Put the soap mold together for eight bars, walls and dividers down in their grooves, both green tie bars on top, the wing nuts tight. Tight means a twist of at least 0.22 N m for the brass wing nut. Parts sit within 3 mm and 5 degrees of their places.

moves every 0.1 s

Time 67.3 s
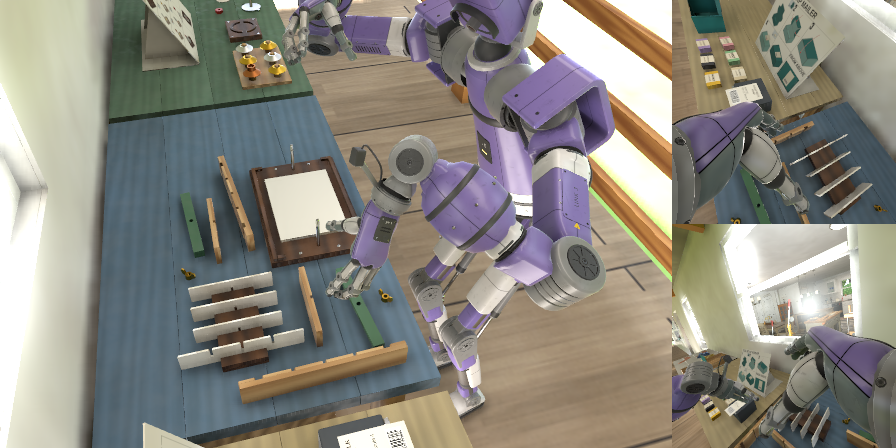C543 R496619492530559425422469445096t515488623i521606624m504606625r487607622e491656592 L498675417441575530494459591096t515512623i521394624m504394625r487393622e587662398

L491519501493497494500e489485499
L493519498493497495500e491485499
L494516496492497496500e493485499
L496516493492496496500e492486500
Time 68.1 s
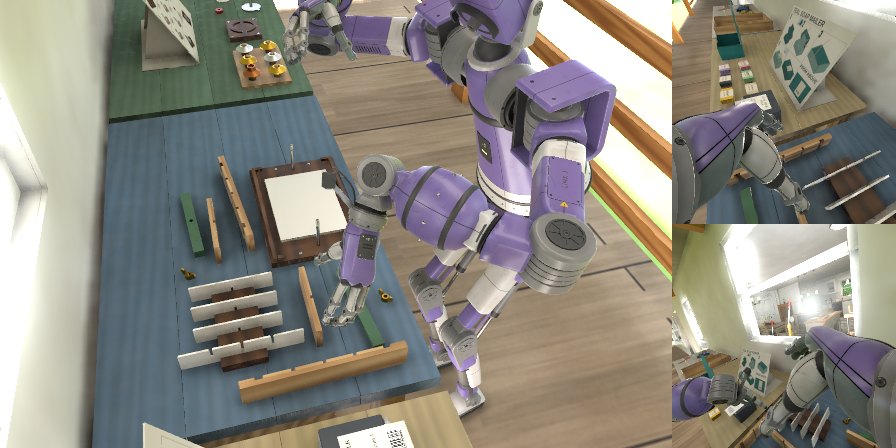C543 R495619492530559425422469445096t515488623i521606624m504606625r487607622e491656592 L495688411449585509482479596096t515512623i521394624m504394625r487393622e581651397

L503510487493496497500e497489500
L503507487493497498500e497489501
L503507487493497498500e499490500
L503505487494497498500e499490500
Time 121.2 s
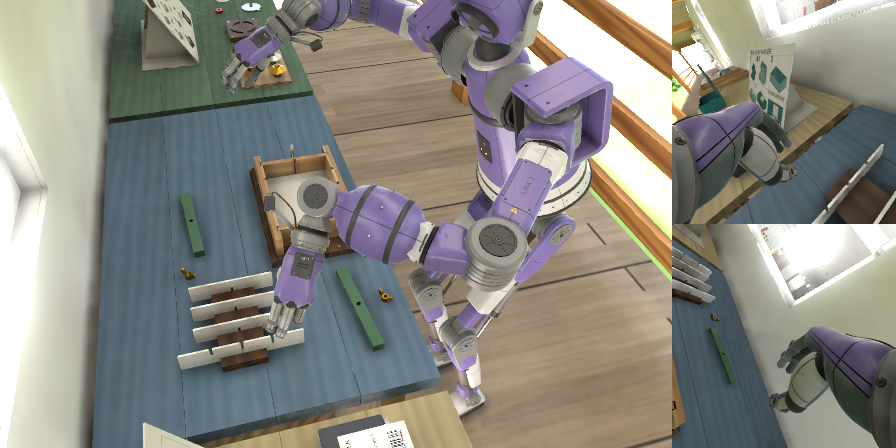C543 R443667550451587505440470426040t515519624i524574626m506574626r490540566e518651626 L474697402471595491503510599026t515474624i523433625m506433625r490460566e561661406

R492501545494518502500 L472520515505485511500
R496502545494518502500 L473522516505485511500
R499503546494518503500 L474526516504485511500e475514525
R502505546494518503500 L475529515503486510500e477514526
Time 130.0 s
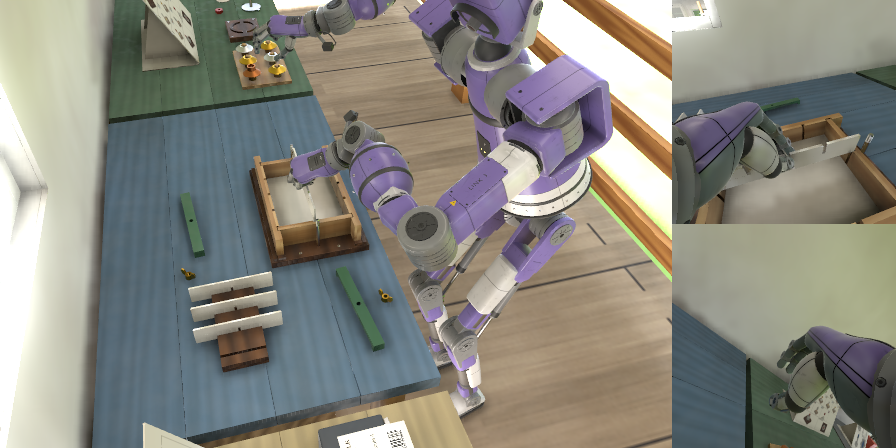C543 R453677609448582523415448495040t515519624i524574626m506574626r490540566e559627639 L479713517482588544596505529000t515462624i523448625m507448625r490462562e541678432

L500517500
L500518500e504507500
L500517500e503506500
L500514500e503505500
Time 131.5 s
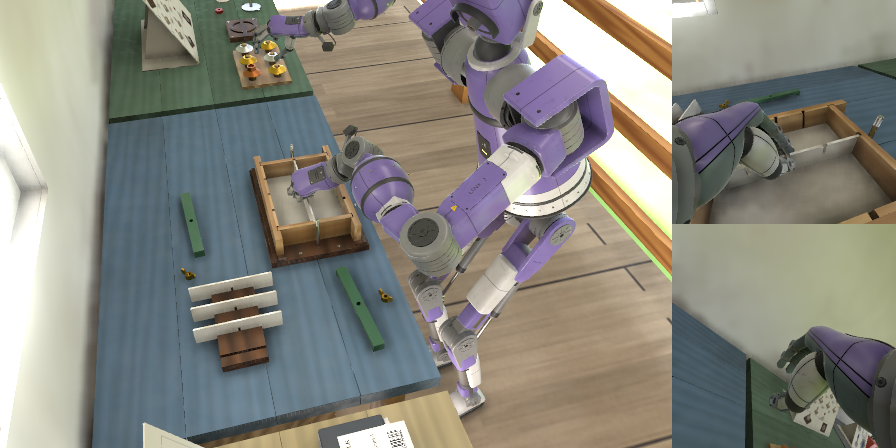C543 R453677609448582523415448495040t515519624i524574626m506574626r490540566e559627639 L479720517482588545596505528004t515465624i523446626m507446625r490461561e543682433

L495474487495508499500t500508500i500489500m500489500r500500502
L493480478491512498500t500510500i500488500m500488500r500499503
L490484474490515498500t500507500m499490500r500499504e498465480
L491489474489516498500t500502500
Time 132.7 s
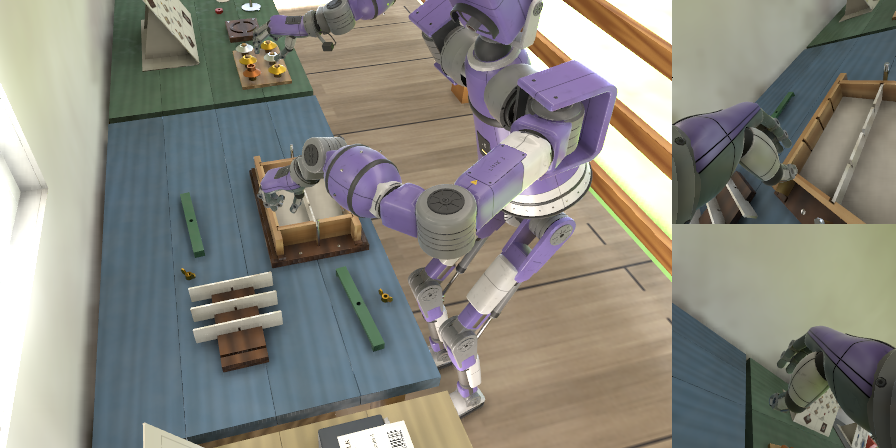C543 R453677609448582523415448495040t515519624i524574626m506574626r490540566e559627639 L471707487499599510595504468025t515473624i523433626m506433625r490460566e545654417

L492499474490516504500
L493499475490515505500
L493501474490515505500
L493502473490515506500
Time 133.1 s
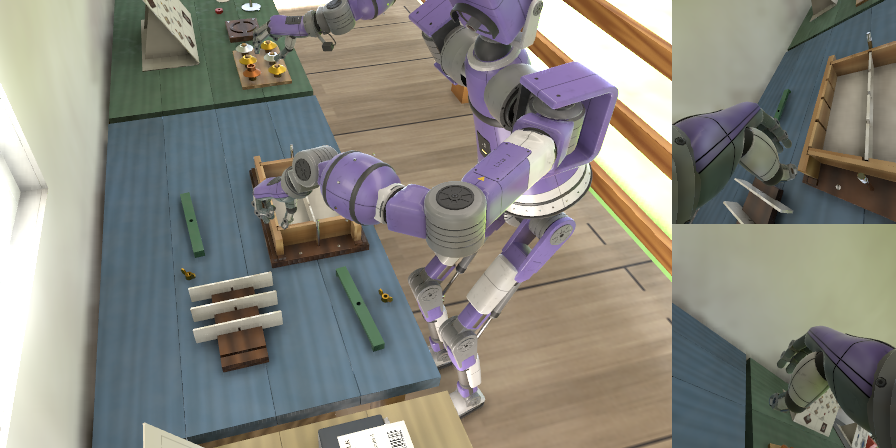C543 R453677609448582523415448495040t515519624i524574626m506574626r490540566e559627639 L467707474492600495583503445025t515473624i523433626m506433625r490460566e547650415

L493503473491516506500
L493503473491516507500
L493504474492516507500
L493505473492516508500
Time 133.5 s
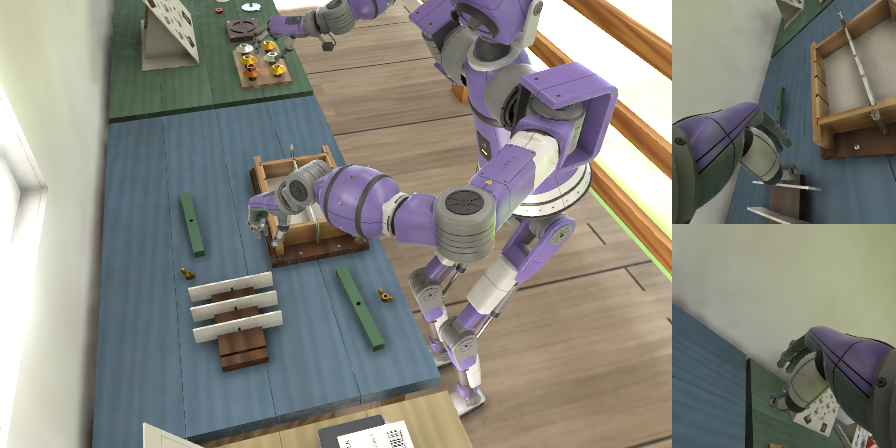C543 R453677609448582523415448495040t515519624i524574626m506574626r490540566e559627639 L464708462480597485568502427025t515473624i523433626m506433625r490460566e551650412

L493506473493515508500
L494507472493515509500
L494508472494516509500
L493508473494516510500
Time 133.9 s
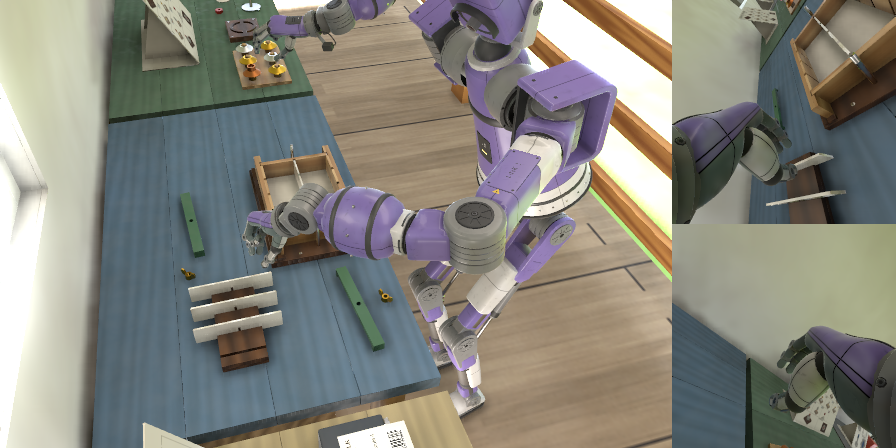C543 R453677609448582523415448495040t515519624i524574626m506574626r490540566e559627639 L461710450465592482550502413025t515473624i523433626m506433625r490460566e555654409

L493509473494516510500
L494510473495515510500
L496514479497512507500
L497517485497508505500
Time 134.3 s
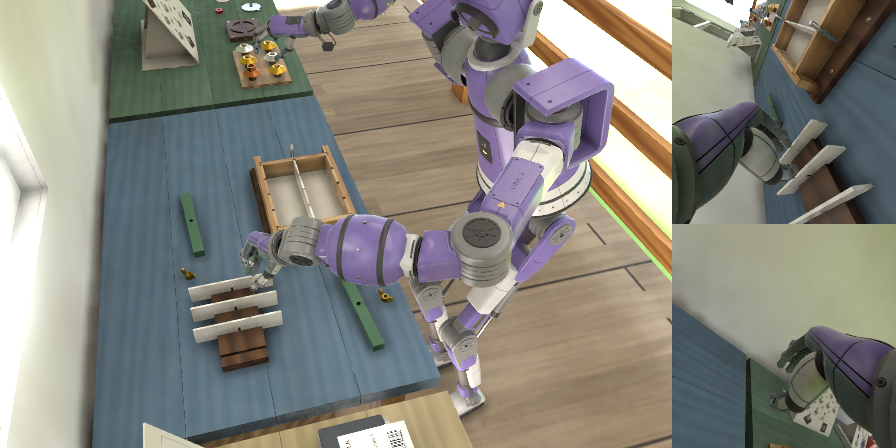C543 R453677609448582523415448495040t515519624i524574626m506574626r490540566e559627639 L458715440450585485531501405025t515473624i523433626m506433625r490460566e558661409

L498511494498504503500e501505501
L499504498
hold
L500500500500500500500
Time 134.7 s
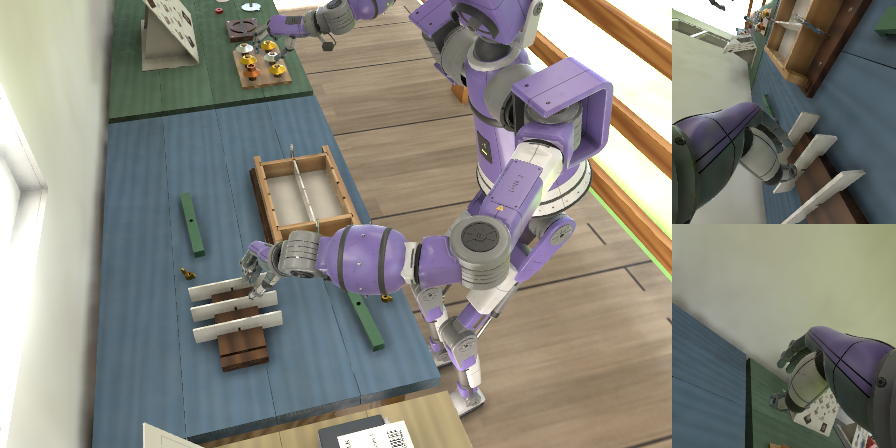C543 R453677609448582523415448495040t515519624i524574626m506574626r490540566e559627639 L458718438447584485527500404025t515473624i523433626m506433625r490460566e558663409

hold
L499501500t500498500i501504500m500503500
L498507500t500496500i501506500m500505500
L496513499i500506500
L495516499t499496500i500506500m500505500
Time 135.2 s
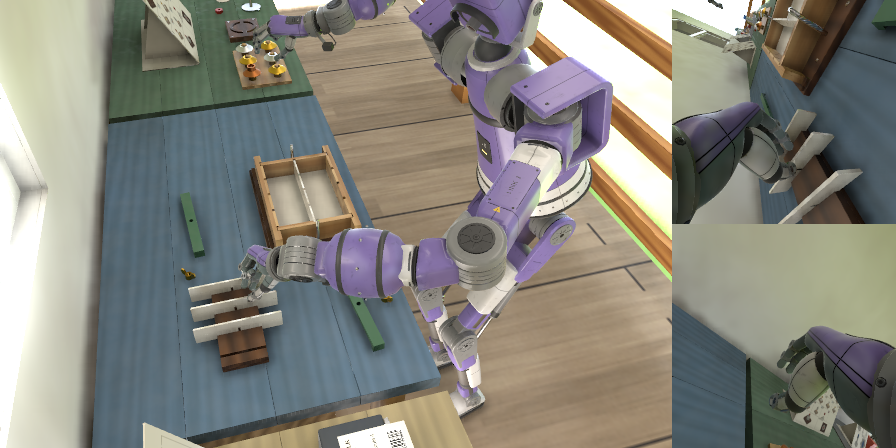C543 R453677609448582523415448495040t515519624i524574626m506574626r490540566e559627639 L457720438447584485527500404018t516470624i524438626m506437625r490460566e557665410

L495516499t499497500i500506500m500505500
L496515499t500497500i500506499m500505500
L497514499t500497500i500507499m500505500
L498508499t500496500i500506500m500505500
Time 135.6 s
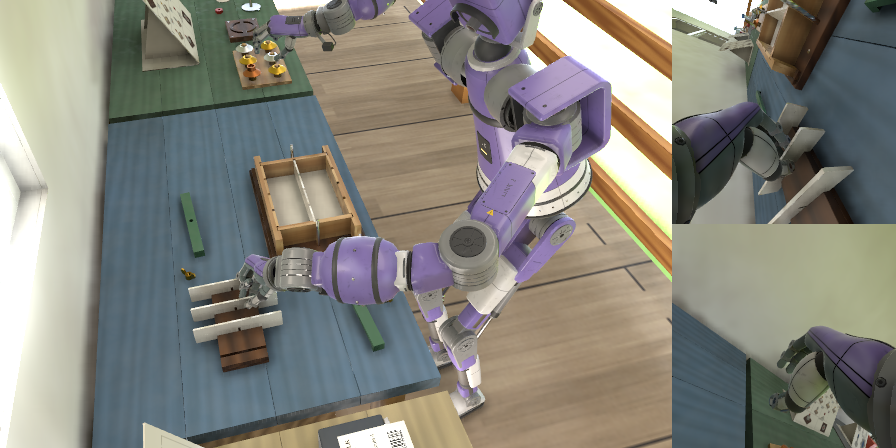C543 R453677609448582523415448495040t515519624i524574626m506574626r490540566e559627639 L455727438447584486527500404006t515466624i524447625m506443625r490460566e555668413

Lt500496500m500505500
L500500500t500496500i499500500m500505500
Lt500498499i499503498m500501499
Lt501493498i498506498m500502498r500499498
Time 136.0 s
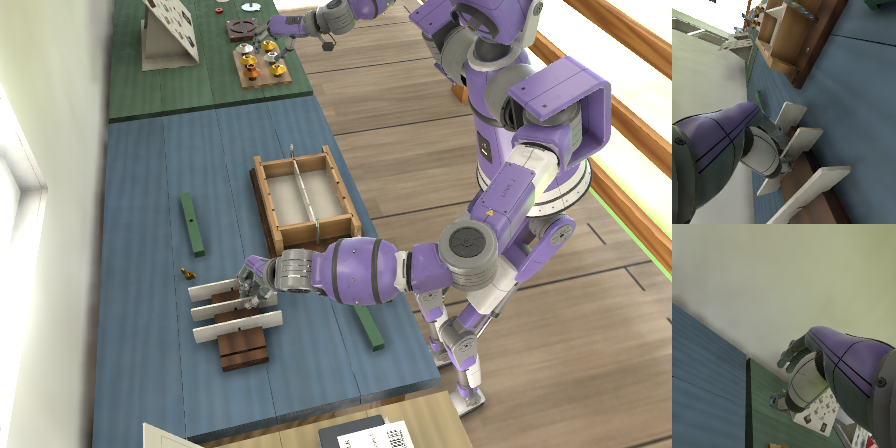C543 R453677609448582523415448495040t515519624i524574626m506574626r490540566e559627639 L455727438447584485527500404002t515464624i524447626m506447625r490460566e555669413

Lt501489496i498508497m500503497r501500497
Lt501489496m500504498
Lt501489496i498509497m500505498r500500497
Lr500500497
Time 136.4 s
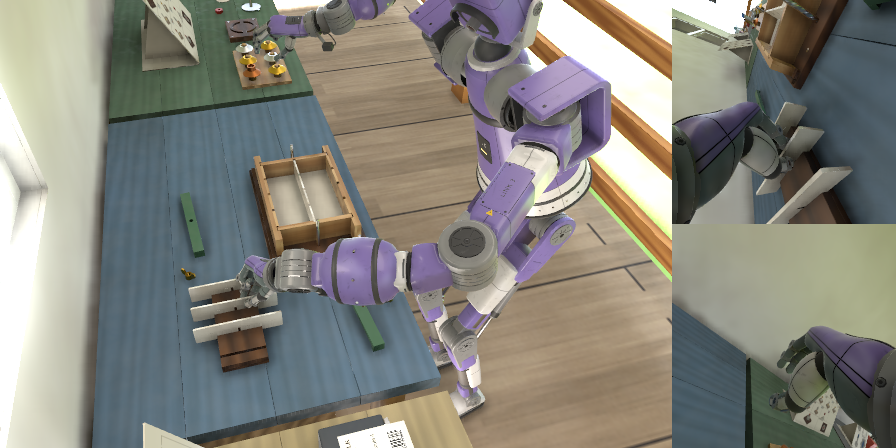C543 R453677609448582523415448495040t515519624i524574626m506574626r490540566e559627639 L455727438447584486527500404000t515463624i524448626m507448624r490460562e555669413

L500498499
L500494499r500499497
L500488500
L500483500
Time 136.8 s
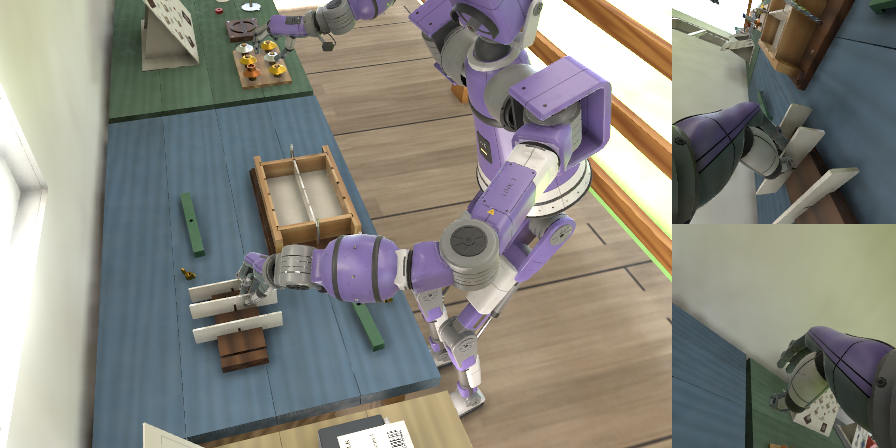C543 R453677609448582523415448495040t515519624i524574626m506574626r490540566e559627639 L455724438447584485527500404000t515463624i524449626m507448625r490459559e555668413

L500482500m499504498r500499498
L500487500e499490497
L500495500
Lt502488497i498506498r500499499
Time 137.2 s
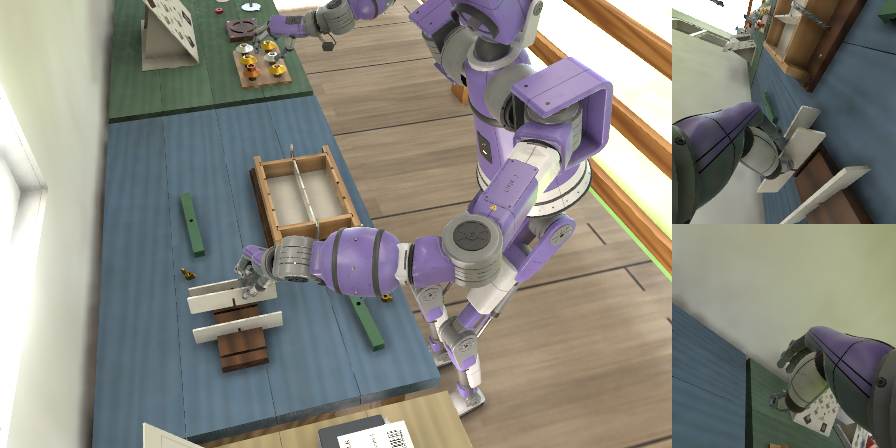C543 R453677609448582523415448495040t515519624i524574626m506574626r490540566e559627639 L455720437447584485527500404000t514463624i524450626m506448625r490458557e555664411

hold
Lr500501502
Li498507497r499501502
hold
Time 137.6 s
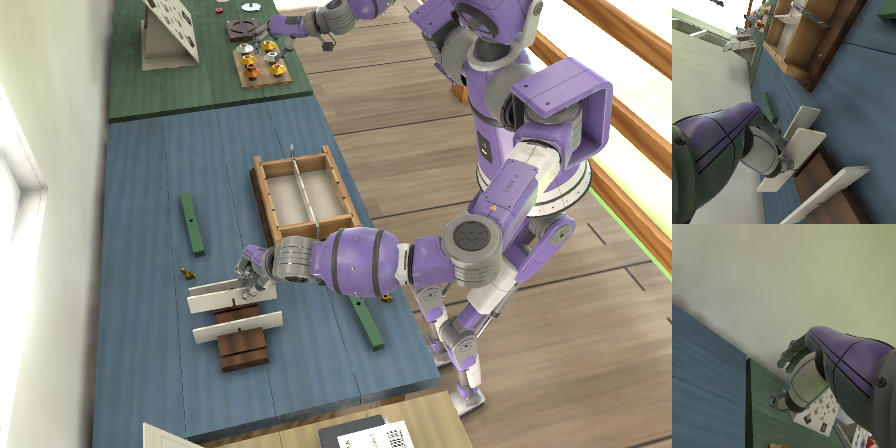C543 R453677609448582523415448495040t515519624i524574626m506574626r490540566e559627639 L455720437447584485527500404000t514463624i524449626m506447625r490458558e555664411

Lr500501502
hold
hold
Lr500501501
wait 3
L500488501
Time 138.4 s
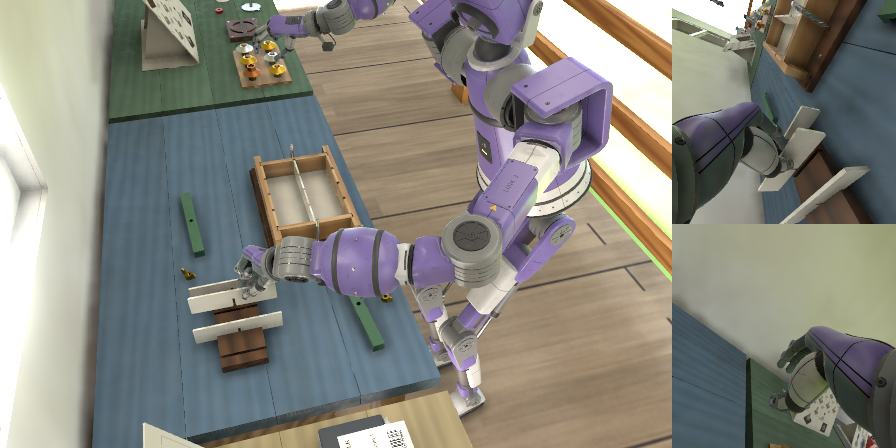C543 R453677609448582523415448495040t515519624i524574626m506574626r490540566e559627639 L455720437447584485527500404000t514463624i524449626m506447625r490460560e555664411

L501475503
L505465513
L510465525501500500500
L515472538
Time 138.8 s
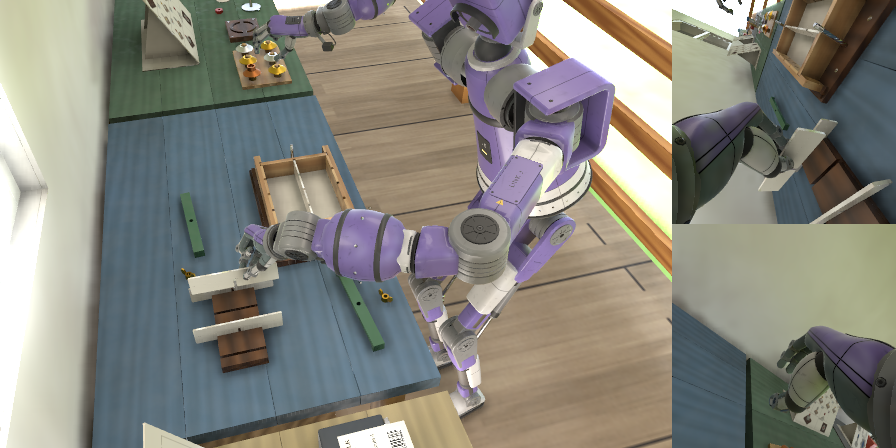C543 R453677609448582523415448495040t515519624i524574626m506574626r490540566e559627639 L457707443447584486527501404000t514463624i524449626m506447625r490460560e557658409

L518484544502499501500e503483495
L520490549
L521491549502499501500
L520493548
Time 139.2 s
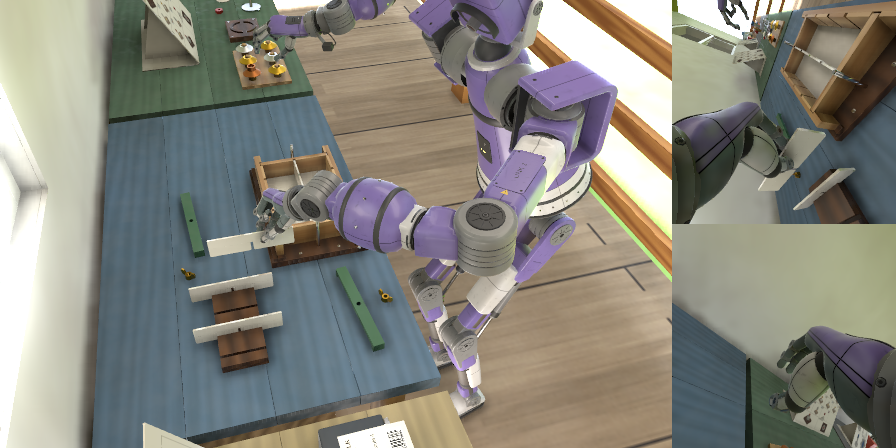C543 R453677609448582523415448495040t515519624i524574626m506574626r490540566e559627639 L464702463446583486528503404000t514463624i524449626m506447625r490460560e557652407

L520495549503500500500
L520497549503500500500
L520500550502500501500
L520503549502499501500
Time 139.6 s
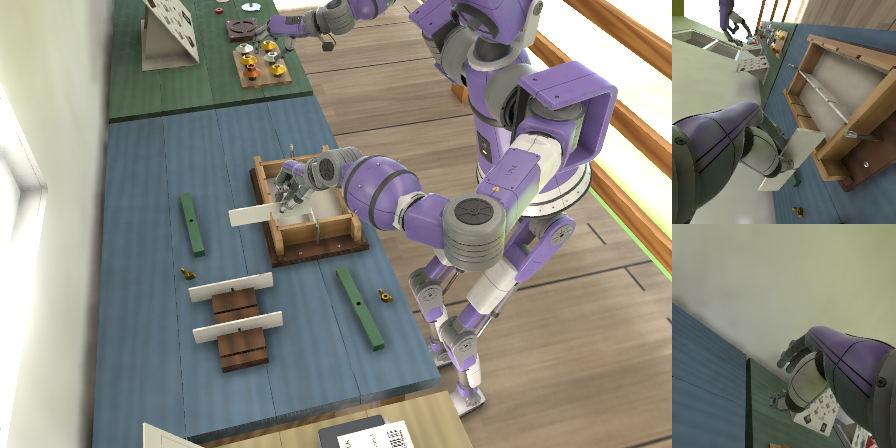C543 R453677609448582523415448495040t515519624i524574626m506574626r490540566e559627639 L472701484445583489528506404000t514463624i524449626m506447625r490460560e553653411

L520506549502499501500
L520507548502499501500
L520508548502500501500
L520509549502500501500
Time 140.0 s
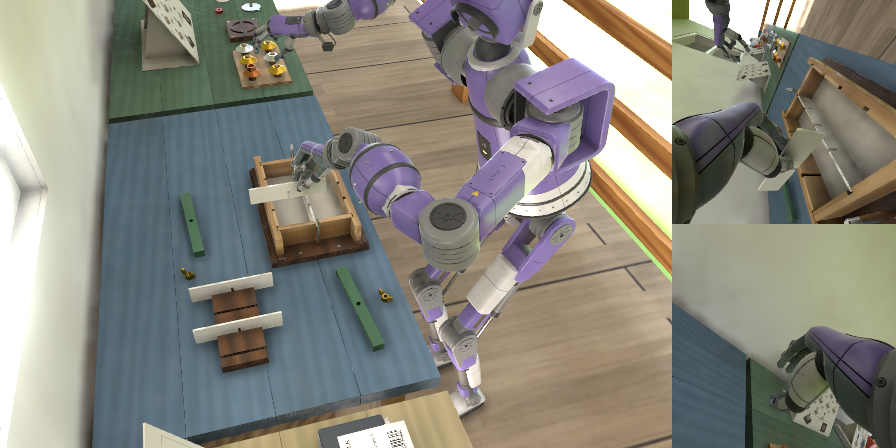C543 R453677609448582523415448495040t515519624i524574626m506574626r490540566e559627639 L480703504444583490529509405000t514463624i524449626m506447625r490460560e546662419

L519510547502499501500e481522530
L515513536
L509515521
L504511509
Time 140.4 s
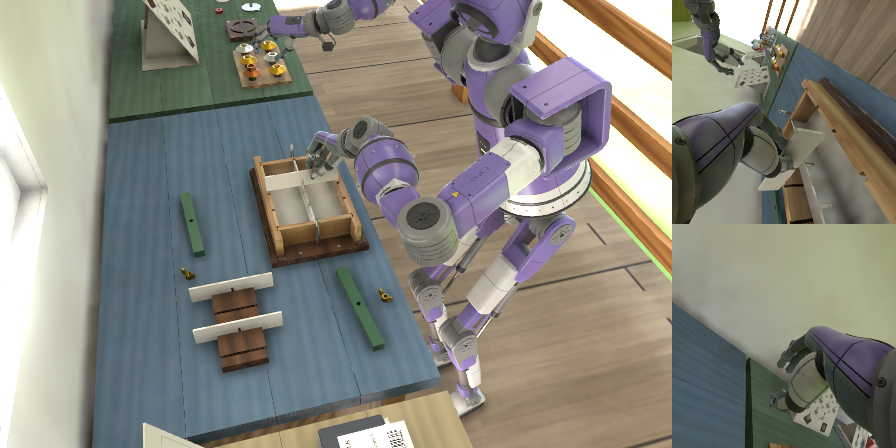C543 R453677609448582523415448495040t515519624i524574626m506574626r490540566e559627639 L486709519444582491530510405000t514463624i524449626m506447625r490460560e540670429

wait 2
L500500500
hold
L500503500500499501500
L500506500
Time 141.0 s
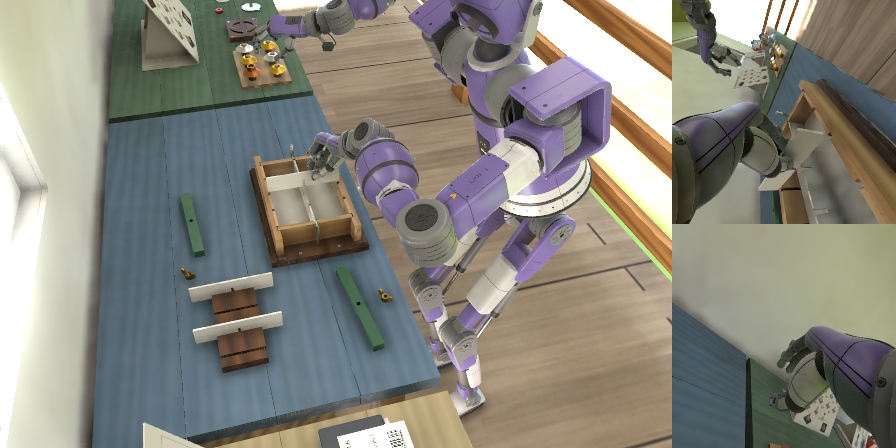C543 R453677609448582523415448495040t515519624i524574626m506574626r490540566e559627639 L487710520443582491531511405000t514463624i524449626m506447625r490460560e540672429

L501509500499499501500
L500511500
L500514500
L500517500
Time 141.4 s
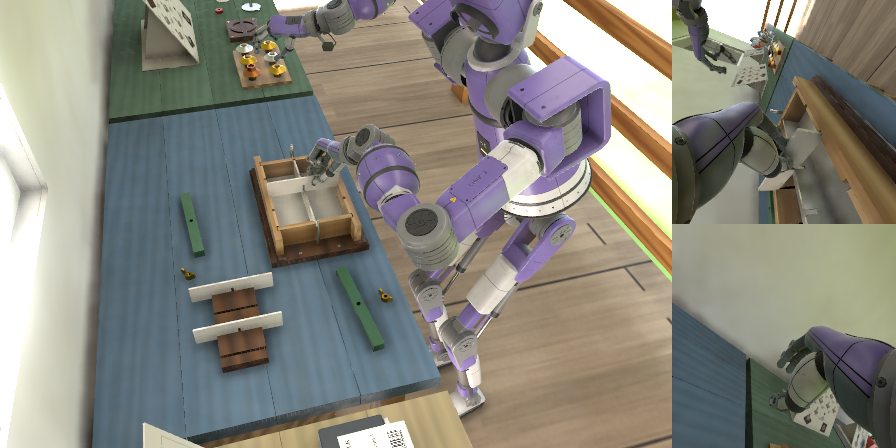C543 R453677609448582523415448495040t515519624i524574626m506574626r490540566e559627639 L487715520443581490531510406000t514463624i524449626m506447625r490460560e541675430

L501519500
L500519499
L500515500
L500510500
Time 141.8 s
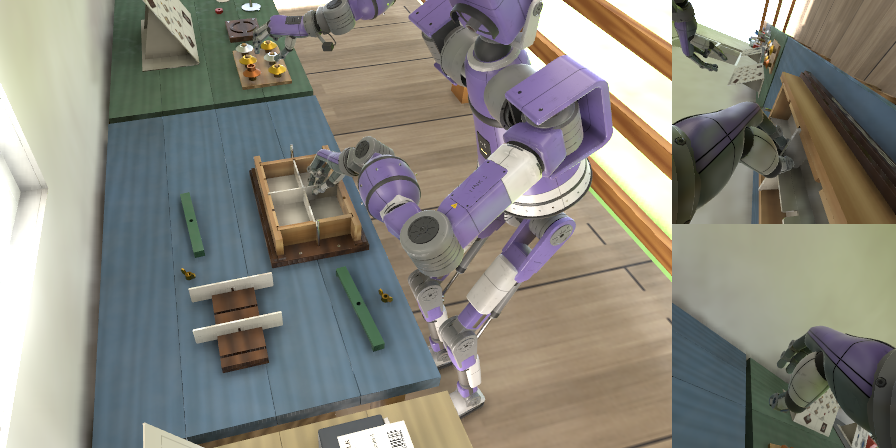C543 R453677609448582523415448495040t515519624i524574626m506574626r490540566e559627639 L487722520443581490531510406000t514463624i524449626m506447625r490460560e543680431

L500506500
hold
hold
hold
L500501500t501494499i499503499m500503499r500501500
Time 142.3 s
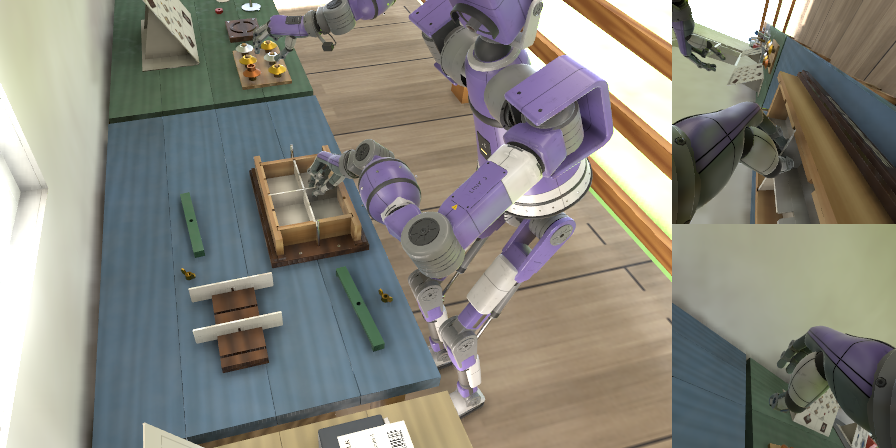C543 R453677609448582523415448495040t515519624i524574626m506574626r490540566e559627639 L487723520443581490531510406000t514463624i524450626m506447625r490460560e544681431

L500500500t500501500i500501500m500501500r500500499
Li500499500m500499500r500499500
L500498499t500501500i500498500m500498500r500499500
L500488499t500501500i500497500m500497500
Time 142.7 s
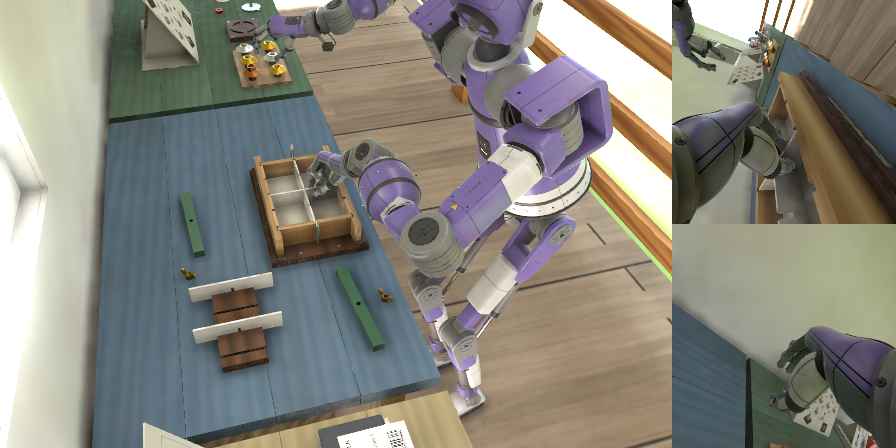C543 R453677609448582523415448495040t515519624i524574626m506574626r490540566e559627639 L487722520443581490531510406003t514465625i523449626m507446625r490460560e543680431

L498476495t500502500i501493501m500497500
L495470483t501508500i501485499m500491500r500500502e497473485
L491470470499500499500t501510500i501480498m500489500r500500504
L488478458t501507500i500480496m499492499r500500504
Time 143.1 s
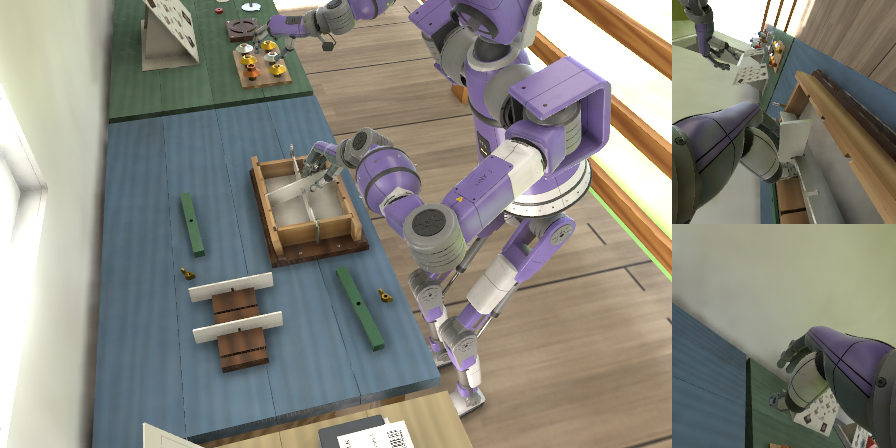C543 R453677609448582523415448495040t515519624i524574626m506574626r490540566e559627639 L485710513443582490530510405030t514473625i525429626m507428627r490460563e543671425

L485486448498501499500t501502500i498487496m499498498r500500503
L482494441i497498497m498509497r500500502
L479496435497498499500i496511498m497523496
L480500432497497498500i498518500m498532495
